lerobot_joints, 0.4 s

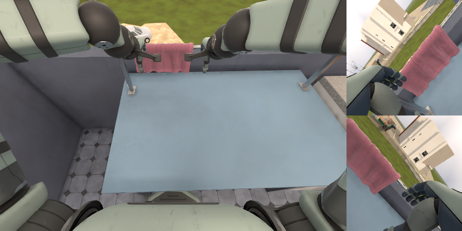R joints 155 9 32 108 33 0 2, 570 -107 1142, 21 0 -98, 98 -1 21, 66, tips 12 0 104, 18 78 105, 3 78 105, -11 79 102. L joints 138 25 60 106 60 9 -12, 570 113 1141, 22 0 -98, -98 1 -22, 66, tips 12 0 104, 18 -78 105, 3 -78 105, -10 -79 102. Torso joints 756. Base. Head 0 57. Camera 128 4 1475, 54 0 -84, 0 -100 0
{"right_j1.pos": 154.8, "right_j2.pos": 8.9, "right_j3.pos": 32.1, "right_j4.pos": 108.3, "right_j5.pos": 33.3, "right_j6.pos": 0.3, "right_j7.pos": 1.6, "right_grip.pos": 81, "right_thumb_x.pos": 12.4, "right_thumb_y.pos": 0.1, "right_thumb_z.pos": 104.4, "right_index_x.pos": 17.6, "right_index_y.pos": 78.2, "right_index_z.pos": 105.2, "right_middle_x.pos": 3.4, "right_middle_y.pos": 78.3, "right_middle_z.pos": 105.2, "right_ring_x.pos": -10.6, "right_ring_y.pos": 78.6, "right_ring_z.pos": 102.2, "left_j1.pos": 138.1, "left_j2.pos": 24.8, "left_j3.pos": 59.9, "left_j4.pos": 105.6, "left_j5.pos": 60.0, "left_j6.pos": 9.4, "left_j7.pos": -11.8, "left_grip.pos": 82, "left_thumb_x.pos": 12.3, "left_thumb_y.pos": 0.2, "left_thumb_z.pos": 104.1, "left_index_x.pos": 17.6, "left_index_y.pos": -78.1, "left_index_z.pos": 105.1, "left_middle_x.pos": 3.1, "left_middle_y.pos": -78.2, "left_middle_z.pos": 105.2, "left_ring_x.pos": -10.5, "left_ring_y.pos": -78.7, "left_ring_z.pos": 101.9, "t1.pos": 755.5, "forward.pos": 0.0, "left.pos": 0.0, "turn_left.pos": 0.0, "pan.pos": 0.0, "tilt.pos": 57.3}

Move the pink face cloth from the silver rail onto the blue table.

{"right_j1.pos": 154.9, "right_j2.pos": 9.0, "right_j3.pos": 32.0, "right_j4.pos": 108.5, "right_j5.pos": 33.3, "right_j6.pos": 0.4, "right_j7.pos": 1.5, "right_grip.pos": 81, "right_thumb_x.pos": 12.5, "right_thumb_y.pos": 0.1, "right_thumb_z.pos": 104.5, "right_index_x.pos": 17.6, "right_index_y.pos": 77.8, "right_index_z.pos": 105.1, "right_middle_x.pos": 3.4, "right_middle_y.pos": 78.0, "right_middle_z.pos": 105.2, "right_ring_x.pos": -10.5, "right_ring_y.pos": 78.2, "right_ring_z.pos": 102.1, "left_j1.pos": 138.2, "left_j2.pos": 24.7, "left_j3.pos": 60.0, "left_j4.pos": 105.7, "left_j5.pos": 60.1, "left_j6.pos": 9.4, "left_j7.pos": -11.6, "left_grip.pos": 82, "left_thumb_x.pos": 12.4, "left_thumb_y.pos": 0.4, "left_thumb_z.pos": 104.1, "left_index_x.pos": 17.5, "left_index_y.pos": -78.3, "left_index_z.pos": 105.1, "left_middle_x.pos": 3.1, "left_middle_y.pos": -78.4, "left_middle_z.pos": 105.2, "left_ring_x.pos": -10.4, "left_ring_y.pos": -78.9, "left_ring_z.pos": 101.9, "t1.pos": 755.5, "forward.pos": 9.9, "left.pos": 12.2, "turn_left.pos": 0.0, "pan.pos": 0.0, "tilt.pos": 57.3}
